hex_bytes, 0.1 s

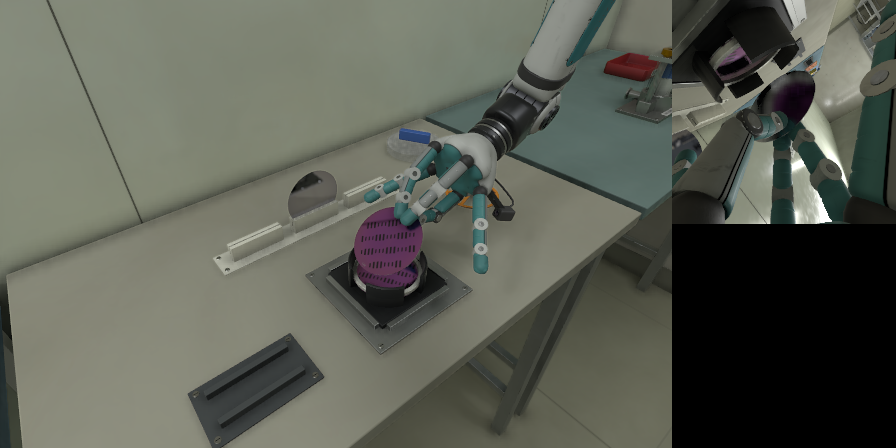R 87 330 437, -74 36 -56, -30 -93 -20, 0, tips 0 -8 146, 107 -35 135, 5 5 150, -7 6 148, -101 -33 138. Base. Camera 440, -2 62 79, 100 4 0

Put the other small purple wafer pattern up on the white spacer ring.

8007D68177E582B825FFF800800800800800800800800800800800800800800800800800800
